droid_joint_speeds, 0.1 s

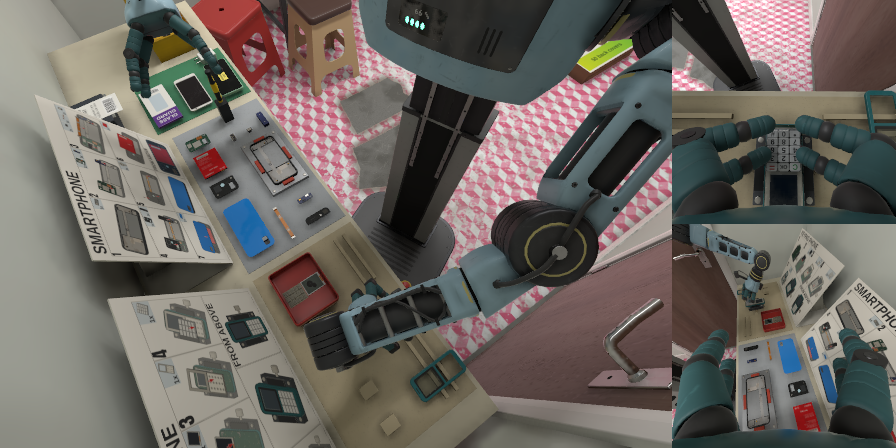R joints -42 35 64 120 115 -92 29, 303 -394 336, 49 70 -52, 80 -59 -5, 112, tips 19 -66 131, 19 66 131, -19 66 131, -19 -66 131. L joints 53 3 -79 42 69 -105 -74, 392 111 54, -57 25 -78, 41 91 -1, 16, tips 19 17 108, 19 -15 107, -19 -20 109, -19 20 109. Torso joints 829. Base. Camera 555 103 736, -35 -25 -90, -54 84 -3

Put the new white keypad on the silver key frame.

[0.00, 0.00, 0.00, 0.00, 0.00, 0.00, 0.00, 0.00, 0.000, 0.000, 0.000, 0.000, 0.000, 0.000, 0.000, 0.000, 0.000, 0.000, 0.000, 0.000, 0.00, 0.00, 0.00, 0.00, 0.00, 0.00, 0.00, 0.86, 0.000, 0.000, 0.000, 0.000, 0.000, 0.000, 0.000, 0.000, 0.000, 0.000, 0.000, 0.000, 0.000, 0.000, 0.000, 0.00]
